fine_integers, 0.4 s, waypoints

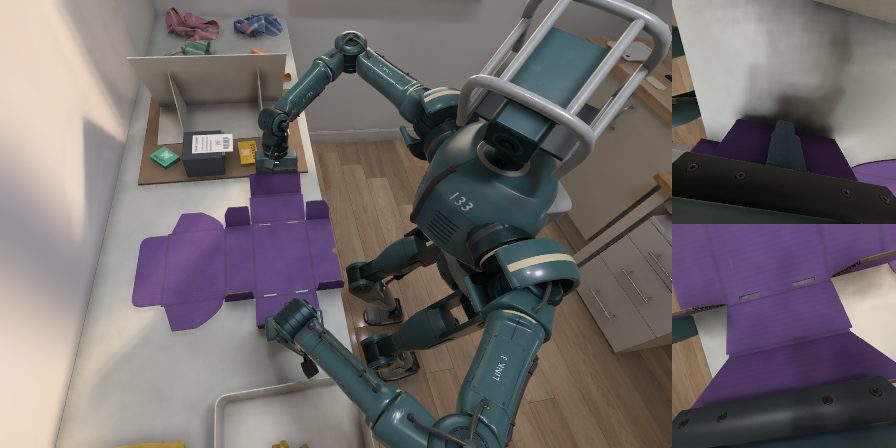R 448 -248 41, 0 26 -97, 100 -1 0, 0. L 446 156 39, -1 -27 -96, 100 0 -1, 0. Base. Camera 475 416 815, -18 -56 -81, -98 17 10
44768,-24772,4085,-20896,-20719,-2742,0,44644,15619,3926,20835,20810,-2972,0,0,0,0

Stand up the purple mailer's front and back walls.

44724,-20891,8812,-22009,-21839,-662,22,44437,11886,8547,21973,21930,-734,0,-10,-10,1
